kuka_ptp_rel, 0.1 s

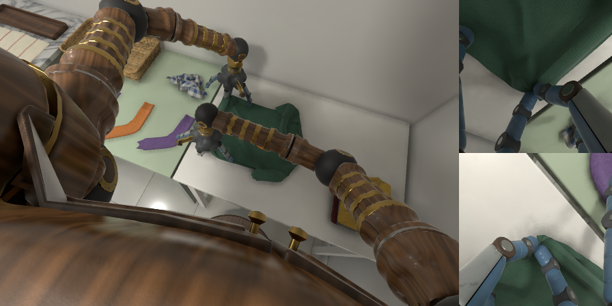R joints -5 44 -85 87 44 -83 88, 432 279 46, 0 14 -99, 100 0 0, 0, tips 0 -8 180, 128 0 172, 0 11 179, -124 0 174. L joints 33 80 -124 73 83 -60 47, 745 293 50, 0 14 -99, -100 0 0, 0, tips 0 10 178, 115 0 177, 0 -9 181, -115 0 177. Torso joints 494. Base. Camera 94 25 915, 38 15 -91, 37 -93 0

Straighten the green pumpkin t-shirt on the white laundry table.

R: PTP_REL {A1 0.00, A2 -0.04, A3 -0.04, A4 0.08, A5 -0.05, A6 -0.04, A7 0.08}
R: SET_ring({ring_x 1.0, ring_y 0.0, ring_z 1.1})
L: GRIP(0.3)
